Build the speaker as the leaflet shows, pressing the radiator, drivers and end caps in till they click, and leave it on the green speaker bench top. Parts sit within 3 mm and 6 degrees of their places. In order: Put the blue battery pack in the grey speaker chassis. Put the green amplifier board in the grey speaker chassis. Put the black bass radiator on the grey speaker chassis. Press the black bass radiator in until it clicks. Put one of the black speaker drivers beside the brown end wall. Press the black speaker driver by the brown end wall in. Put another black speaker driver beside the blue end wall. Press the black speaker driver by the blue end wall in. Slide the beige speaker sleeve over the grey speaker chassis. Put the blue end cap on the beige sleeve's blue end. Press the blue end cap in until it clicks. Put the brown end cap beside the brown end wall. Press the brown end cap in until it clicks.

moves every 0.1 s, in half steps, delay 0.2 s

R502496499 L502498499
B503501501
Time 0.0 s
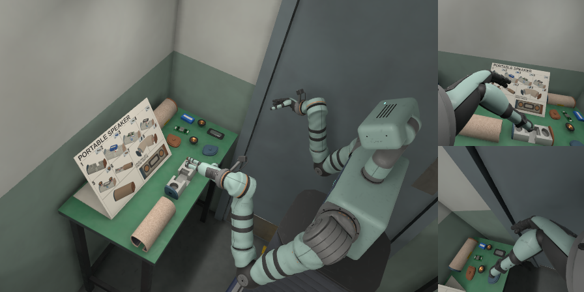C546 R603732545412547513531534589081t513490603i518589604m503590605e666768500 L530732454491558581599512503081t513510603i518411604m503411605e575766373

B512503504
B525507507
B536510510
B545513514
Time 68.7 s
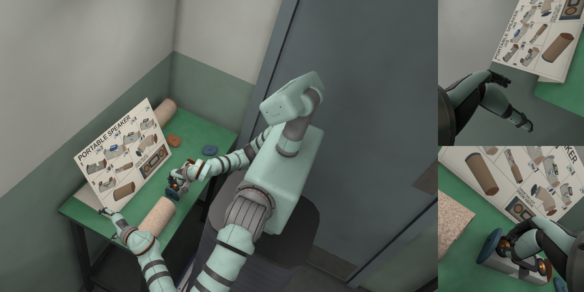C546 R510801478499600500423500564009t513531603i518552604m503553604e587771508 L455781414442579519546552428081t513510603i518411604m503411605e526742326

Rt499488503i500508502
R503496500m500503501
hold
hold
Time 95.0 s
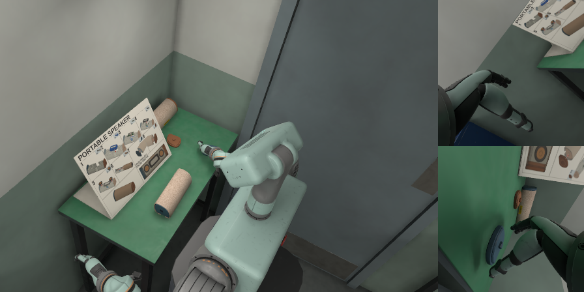C546 R547807541529561573409494541081t513490603i518588605m503589605e612767456 L450781374462590523568544442081t513510603i518411604m503411606e490743277

R505512509i500489500m500487500
R504506504t500506500i500492499m500489500
Rt500505500i500498499m500495500
R500498500i500499500m500501500
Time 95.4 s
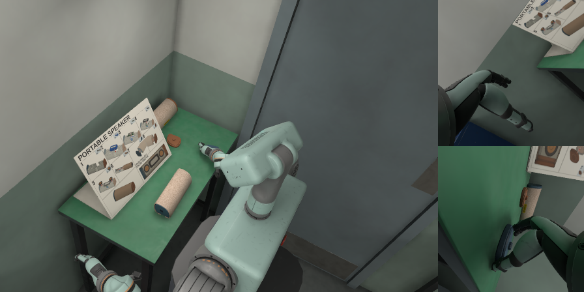C546 R548812544529561574409494541068t513498604i518578605m503579605e611767457 L450781374462590523568544442081t513510603i518411604m503411606e490743277

Rt501505501i500497501m500501500
hold
Rt501507500i500493500m500497500
Rt501507500
Ri500494500
hold
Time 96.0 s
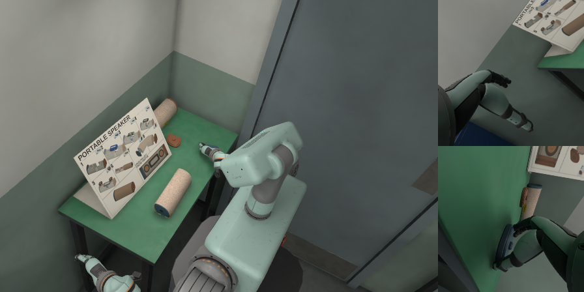C546 R547812544529561574409494541065t512500604i518578605m503577605e610767457 L450781374462590523568544442081t513510603i518411604m503411606e490743277

hold
R501470499 L516504520509498492500t500495501i500505501m500505500
R502438496497502500500 L534514545519496482500t500490501i500511501m500511500
R497416491496502501500 L547520563525496474500t500487501i500513501m500511500
R494404484494502503500 L555522571531496469500t500488500i500511500m500511500e527556546
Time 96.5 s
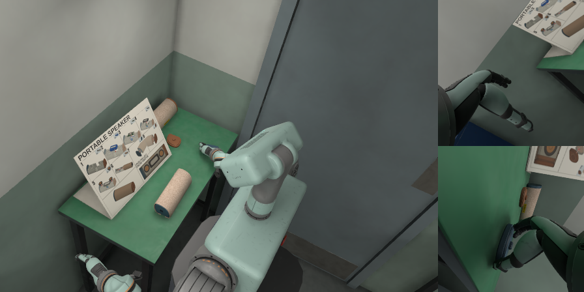C546 R548809544529561574409494541063t512500604i518578605m503575605e612767458 L451782376464590525570544443081t513509604i518413605m503412606e491745278

R486404470490502504500 L559524576534496466500t500489500i500510500m500512500e529554549
R475410452483502505500e495498510 L558526577531496466500t500488500i500510500m500512500e535554552
R463438431474504508500 L558526577530496464500t500488500i500511500m500512500e538552555
R454468415468506510500 L557526576530496464500t500497500i500501500m500501500e540544555
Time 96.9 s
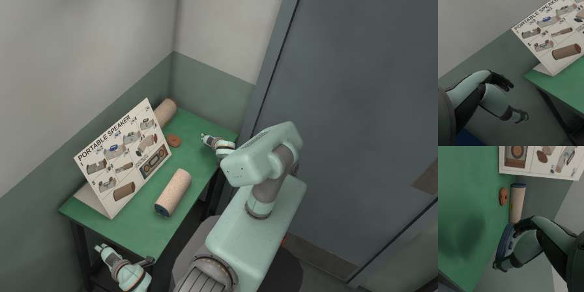C546 R546790540529566570410495543063t513500604i518578605m503575605e615764460 L463787392483588544581538455055t513494605i518428606m503426606e497758288

R451484406466506510500 L557526576530496464500t500489498i500507499m500504499e540540555
R449492403464506511500 L558526577528498463500t500498500i500504500m500504500
R449496403464506511500 L559528576527498461500t499500500i500502500m500501500
R450496405464506511500e438520462 L557528573527498464500t501491498i499507498m500505499
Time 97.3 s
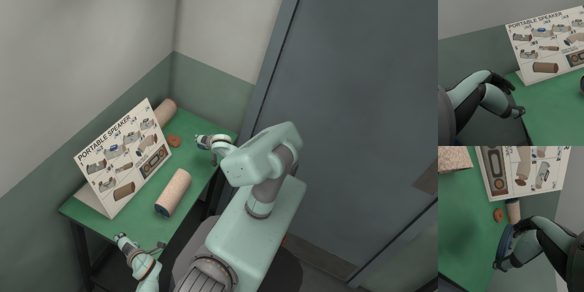C546 R537782522526581552411499546063t513500604i518578605m503574605e607769456 L476793410504578563591523465037t513485604i518435606m503434605e506768301

R450496405463506510500e455510484 L547530565522498471500t500499500i500501500m500502500
R450496405463506510500e463504499 L538532555515500478500t501492499i500506499m500504499
R449496403463508510500e467502503 L527534543509500486500t499504501i500497501m500500501
R449496403463508510500e467502503 L516532532
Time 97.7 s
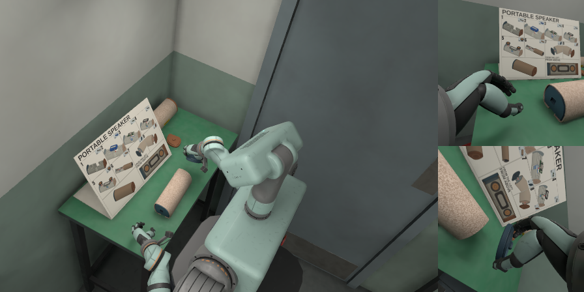C546 R526782500521594528413505549063t513500604i518578605m503574605e594774449 L489800427522561576595505469024t513478603i517442604m503439605e516774314

R449498403463506510500e469502504 L509520516
R449498403463506510500e470500509 L503504503
R450496402461508508500e474496513 Lt500501500
R450498402461508508500e473496506
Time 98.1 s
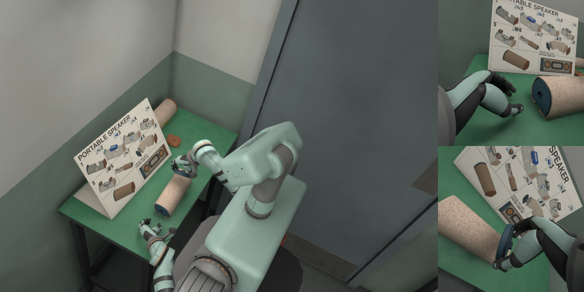C546 R514782478515599501415512551063t513500604i518578605m503574605e588774450 L493807435525556579595500470029t513481604i517440605m503439606e520775321

R449500403461506508500e473496509
R451504406463506507500e480496516
R456528418467506506500t502506501i499494501e493500501
R466554434473506506500
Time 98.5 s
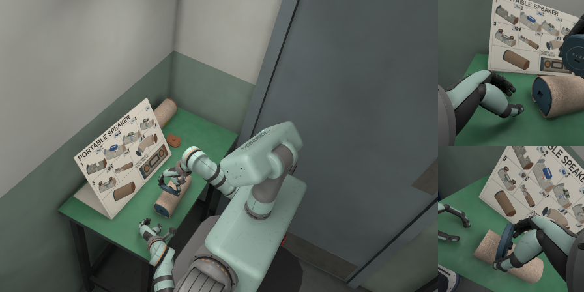C546 R503782456508596473416521551063t513500604i518578605m503574605e582773452 L493807435525556579595500469030t512482604i517440605m503439606e520775321

R479566460483504505500
R491568481491502503500
R499562496
R503552503499502501500t499505500
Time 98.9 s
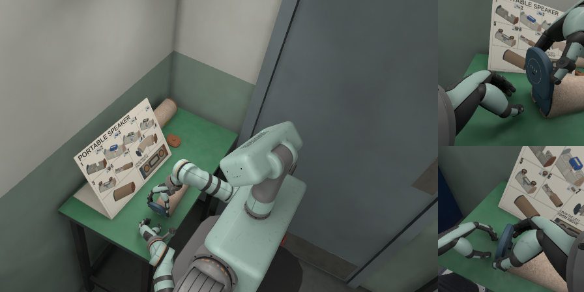C546 R496792442504590456417528549063t514500604i518578605m503574605e582774450 L493807435525556579595500469030t512482604i517440605m503439606e520775321

R501530504
hold
hold
hold
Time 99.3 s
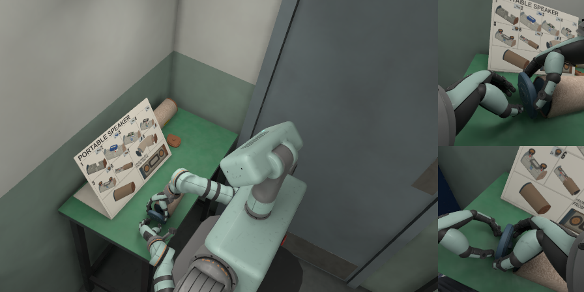C546 R496803442504589454417528549063t513500604i517578605m503574605e586774449 L493807435525556579595500469030t512482604i517440605m503439606e520775321

hold
hold
Le466496496
Le437492490
L499498499e428486493
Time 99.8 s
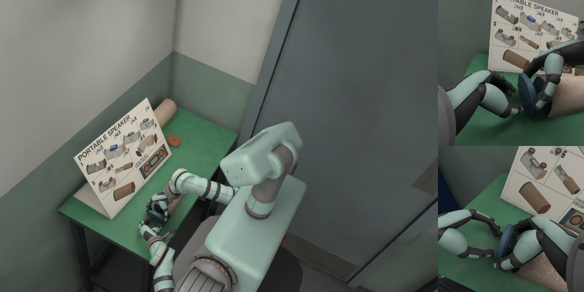C546 R496803442503589454417528549063t513500604i517577605m503574605e586774449 L493807435525556579595500469030t512482604i517440605m503439606e520775321

Le428482499
R501498499500498500500 Le435482503
R504500502500486500500 L506498503499494499500e476494509
R505502506500474500500 L510498507499486499500e521508514
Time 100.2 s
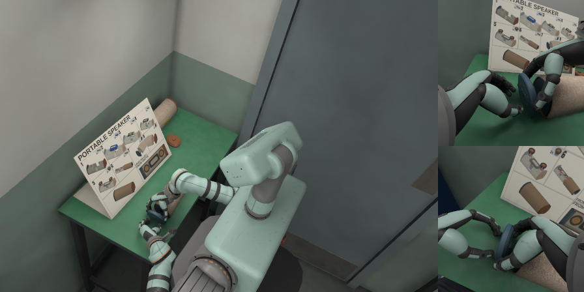C546 R495803442503589454417528549063t513500604i517577605m503574605e586774449 L493807435525556579595500470030t512482604i517440605m503439606e505773320

R505502506500474500500 L515496510500482500500e543514517
R505502506500480500500 L515496510500482500500
R505500506500488500500 L512496510501482501500
R503502506500494500500t500505500i500496500 L511496509503484500500
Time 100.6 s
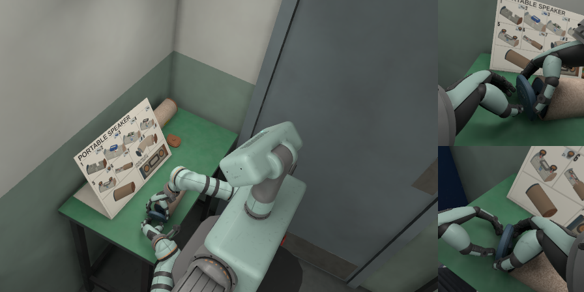C546 R497805443511589455411528534063t513500604i517577605m503574605e586773454 L495807437517556581598500480030t512482604i517440605m503439606e506773323

Rt500502500i500499500 L508498503501490499500
R501498501t500499500i500501500m500501500 L503498500500496500500
Ri500502500m500502500
Rt500498500i500502500m500503500
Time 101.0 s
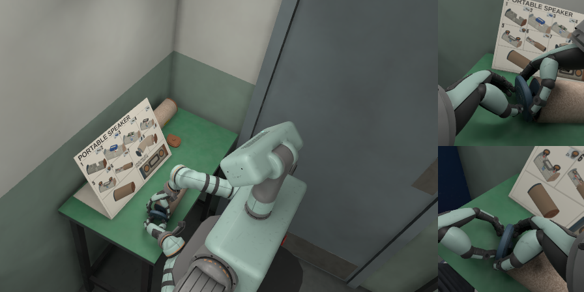C546 R497805444513589456409529530064t513500604i518578605m503575605e586772457 L497807439509556583599500489030t512482604i517440605m503439606e515775326

Rt500497500i500503500m500503500
Rt500495500i500505500m500507500 L501496499
Rt500495500i500506500m500509500
Ri500503500
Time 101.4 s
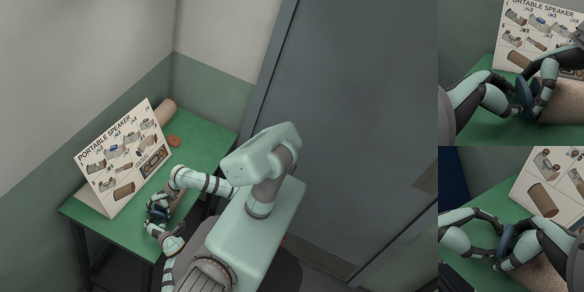C546 R497805445513589456409529531070t512497604i518581605m503578605e586772457 L496807439509556583599500489030t512482604i517440605m503439606e515775327

hold
hold
hold
Rt500501500
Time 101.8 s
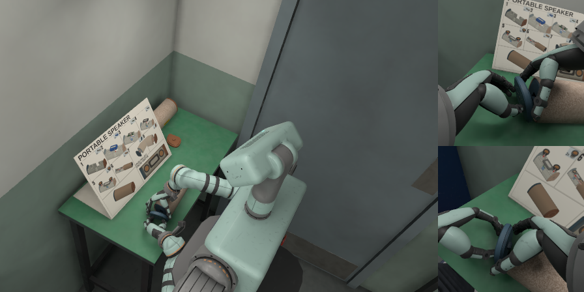C546 R497805445513589456409529531081t512492604i518585605m503586605e586772457 L496807439509556583599500489030t512482604i517440605m503439606e515775327

hold
L500498497
hold
L500496497
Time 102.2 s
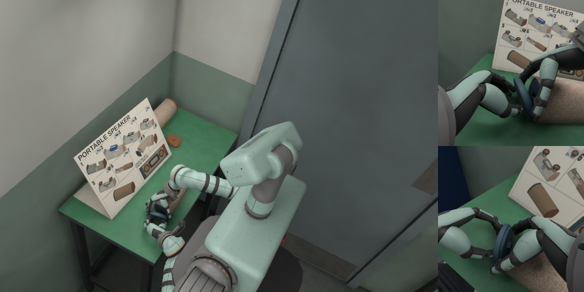C546 R497805445513589456409529531080t512493604i518585605m503586605e586772457 L496807439509556583599500489030t512482604i517440605m503439606e515775327

hold
hold
R498470507
R497442517
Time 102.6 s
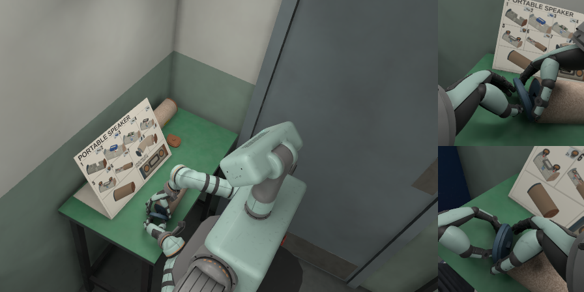C546 R497805445513589456409529531080t512493604i518585605m503586605e586772457 L496806438509556583599500489030t512482604i517440605m503439606e515775326

R503432524498502504500
R516432532495504513500t500505500i500497500m500497500 L500498500
R545448540489508529500t500507500i500491500m500491500 L500498503500506500500
R568466544484512545500t500507500i500489500m500488500e623496465 L501496507499512501500
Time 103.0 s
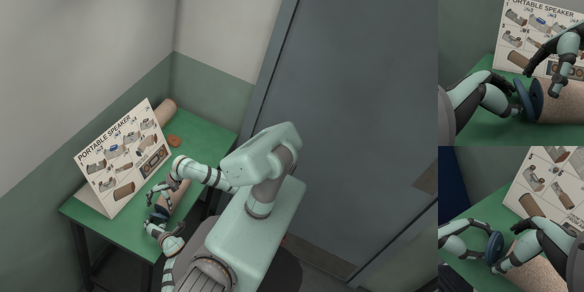C546 R497794449510589455409526531079t512494604i518585605m503586605e584771461 L496807438509556583599500489030t512482604i517440605m503439606e515775326

R565484538486512540500t500507500i500496500m500495500e614496449 L503496506499514501500
R550502527490508531500t500503500e580492456 L501496507500512500500
R526518514495504515500t501516500i500491500m500496500e542496466 L498498507500512500500
R507528505498502504500t500502500i500498500m500497500e515502478 L497498508500514500500
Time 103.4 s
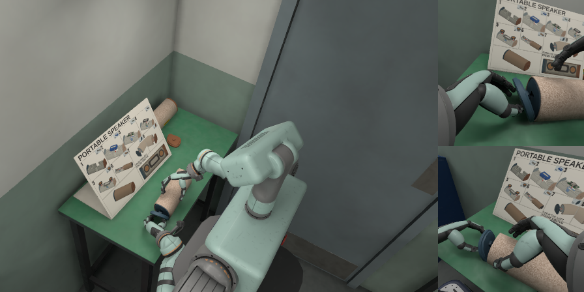C546 R509788458482583447407504537061t513502604i518576605m503576605e605769456 L497807440515556581598500481030t512482604i517440605m503439606e511774327

R500526500t500511500i500494500m500496500 L497498508501514499500
R499516499t500495500i500503500m501500500 L498500507501512499500
R500506500 L500498503500508500500
R503504497t500494500m500501501 L500496500
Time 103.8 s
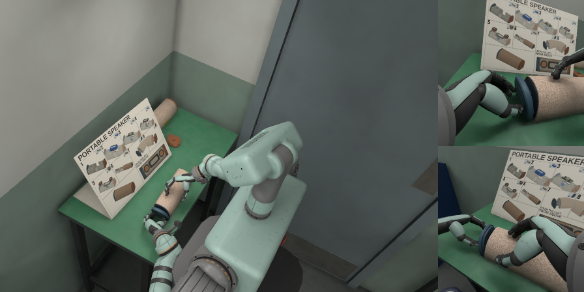C546 R511793459478581445408500538049t513511604i518571606m503573605e611769451 L496807442524556580596500472030t512482604i517440605m503439606e505773328

R502504496 L501496504
Rm498500501 L503496509
L500496508
L493498507
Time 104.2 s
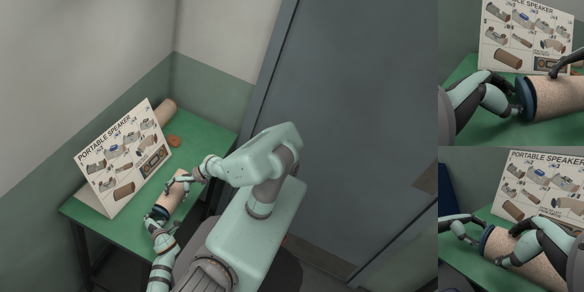C546 R511793459477581446408499538056t513506604i518574606m505574605e611769451 L497807443525556579595500469030t512482604i517439605m503439606e502772328

Rm498500501
L500498500
Rm497499502 L507498496
L512498495
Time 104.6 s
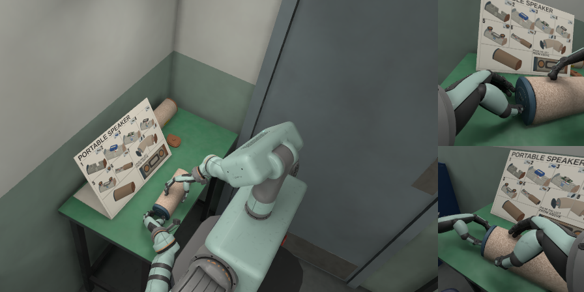C546 R511793459477581446408499538056t513505604i518574606m504574605e611769451 L496807444526556579595500469030t512482604i517439605m503439606e502772330

L512498495
R501502499t500503500i500499500m499497501 L509498497
R504486510496502498500t500509500i500493500m499491500 L499498501
R508472526492502500500t500512500i500489500m500488500 L491498505
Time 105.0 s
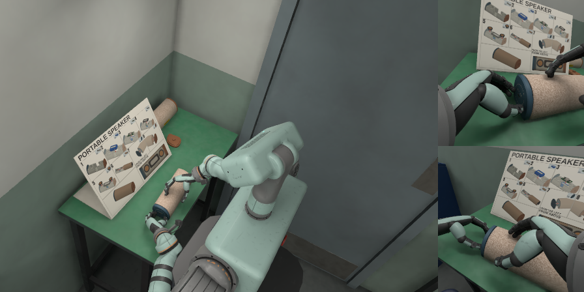C546 R511793459477581446408499538056t513505604i518574606m504574606e611769451 L498807443525556579595500469030t512482604i517439605m503439606e504773329

R513478556486502505500t500510500i500489500m500492499 L493496504
R522494583478504509500t500503500i500495500m500494500e510482540
R526500596474504513500t500503500i500497500m500497500e504482537
R527502600474504513500t501512498i500490498m500495499e496484539 Lt501500500
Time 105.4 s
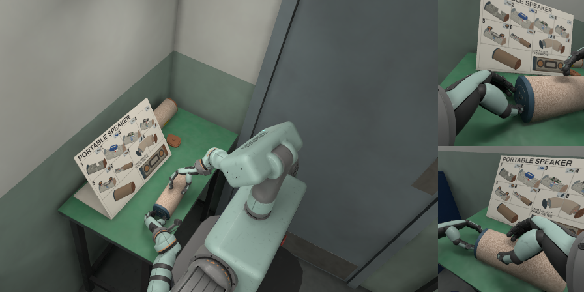C546 R513790468474576440408500540034t513516605i518563606m503563605e612767456 L497807444526556579595500469030t512482604i517439605m503439606e503773329

R527500600475506512500t500501500i500498500m500499500e489486541
R526504596474506510500t500499500i500501500e479488542
R522516586475504512500
R518534573480504511500
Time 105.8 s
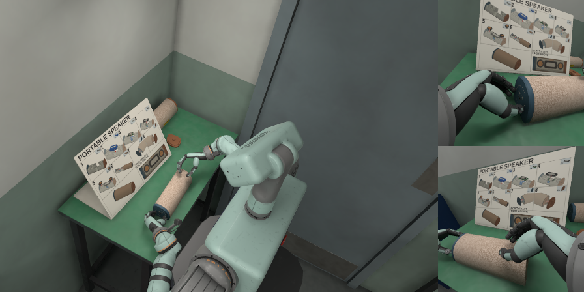C546 R519790490465559427410500543025t513521604i518558605m503560605e612763465 L497806444525556579595500469030t512482604i517439605m503439606e503773329

R507554537488502505500
R499564499 Lt502500501
R495554480
R492538477
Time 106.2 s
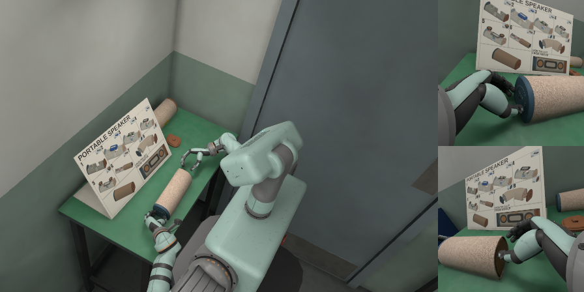C546 R521799503460546421410499544030t513518604i518561605m503560606e603763472 L497806444526556579595500469030t512482604i517439605m503439606e503773329

R495518483 Lt502500500
R498504489
R497498491 L501498501
R496498490
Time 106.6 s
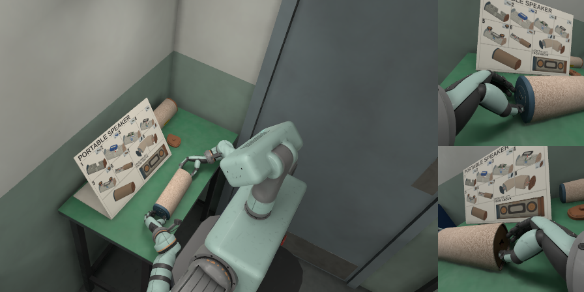C546 R520807499461547421410500544029t512519604i518561605m503560606e600765469 L497806444526556579595500469030t512482605i517439605m503439606e503773329

hold
R497498491t501499501 Lt502500500
hold
Rt502498501
Lt503500500i501500500
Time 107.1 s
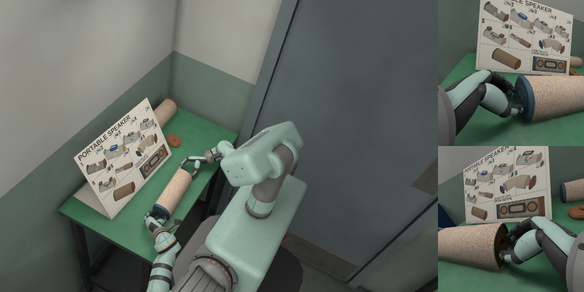C546 R520807499461547421410500545029t512519604i517561605m503560606e600765469 L497806444526556579595500469030t512482605i517439605m503439606e503772329

R497498491 L503498503
R496498487t503497500 L504498507
R494498484 L507498510t503500500e499500514
R494498481t504497500i501500500 L508498514
R491500478 L509498519
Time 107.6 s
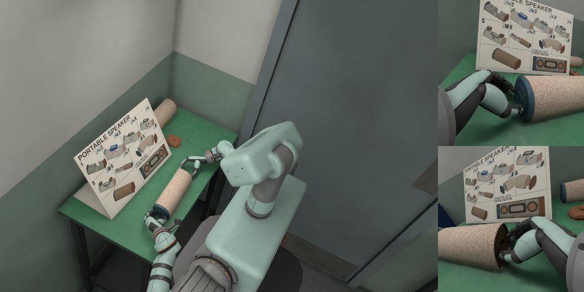C546 R520806499461547421410500545029t511519604i517561605m503560606e600765469 L497806444526556579595500469030t512482604i518440605m503439606e503773329

R490500474t506497501 L512500522
R488500473 L513500523t506499500
Rt508497502 L513500523t507500501
Lt508500501
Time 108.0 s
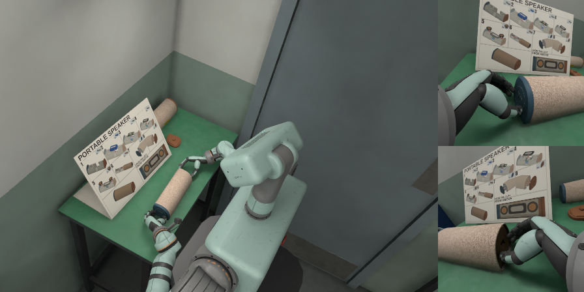C546 R520806498460548422411500545029t509519604i516561605m503560606e601765468 L497806445525557578595500470030t510482604i517440605m503439606e503772330

R489502480t510496501i503499501 L511500515t509500501
R493502487 L507500507t510501501i503499501
R496502493t511496501i504500501 L503500500t510501501i503500501
R499498499 L502498496t510502501
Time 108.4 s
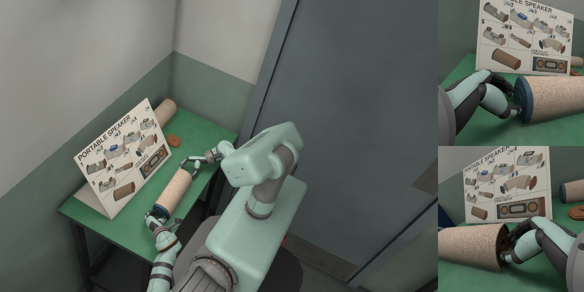C546 R520806498461548422411500545029t509519604i516560605m503560606e601765468 L497806445525557579595500470029t509481604i517439605m503439606e503773330

R501496501i503501501 L499496493
R503496503t506499500i501501500 L500496492i499500500
R503496500i498500500 L500498494
Rt500501500 L500498497t502501500
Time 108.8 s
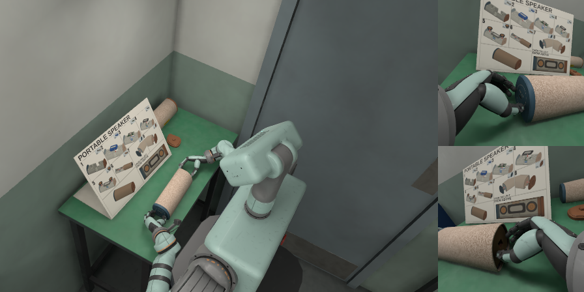C546 R520807500461547421410500544032t517516605i520560606m503560606e600765469 L497807444526556579595500469030t516481605i519439606m503439606e503772329

Rt497501500 Lt500501500
Rt496502500 Lt499500500
Rt495502500 Lt498500500
R501496499 Lt497500500
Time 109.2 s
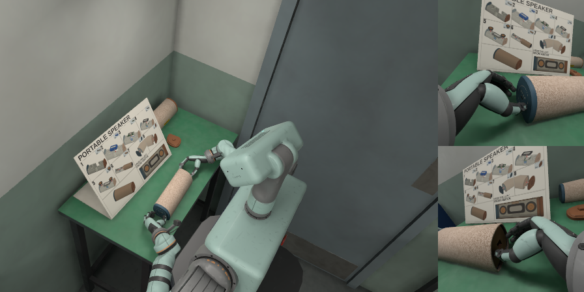C546 R520807500461547421410500544032t519516605i518560606m503560606e600765470 L497807443525556579595500469031t519483605i518439606m503439606e503772328

Rt497501500 Lt495500500
Lt496499500
hold
hold
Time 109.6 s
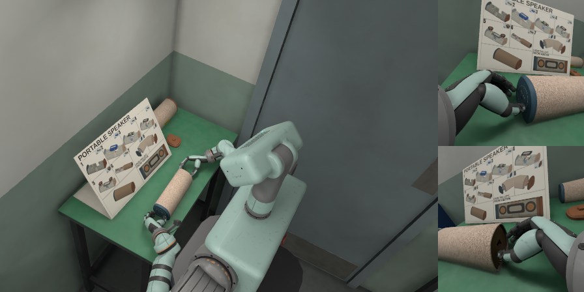C546 R521807500461547421410500545030t514518605i518560606m503560606e600765470 L497807443525556579595500469031t516483605i518439606m503439606e503772329

R507476513503500500500 L496492487t499500500
R510452526507502502500 L492486477
R501426516517502503500 L492484477e485494478
R489406500528502504500 L494488479e485494484
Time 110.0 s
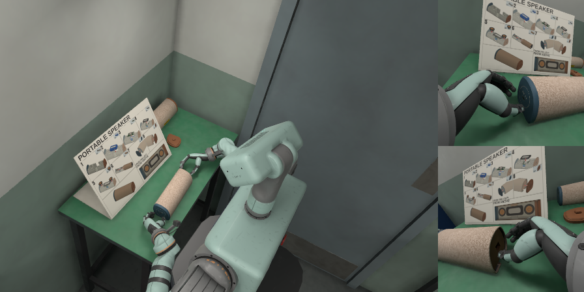C546 R521803502460548422411499545030t513518605i518560606m503560606e600764470 L496806442525556579595500469030t513482605i518439606m503439606e502772327

R482396489538502506500e537492490 L496492487
R478398485546502509500e527496488
R474420483556502508500e515504484
R470446482562502508500
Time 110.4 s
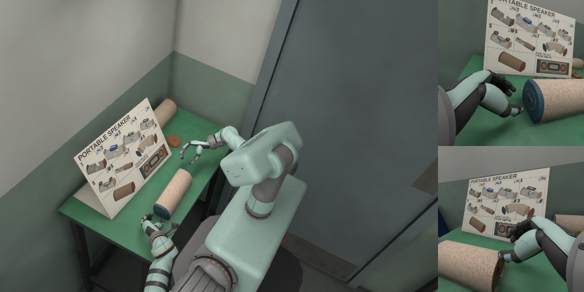C546 R519784503457564437412485544030t513518605i518560606m503560606e608762471 L495804439525556579595500469030t513482605i518439606m503439606e500771324

R468470480565502508500
R467486479566500507500
R467496479566500504500
R467502479566500504500e471534439
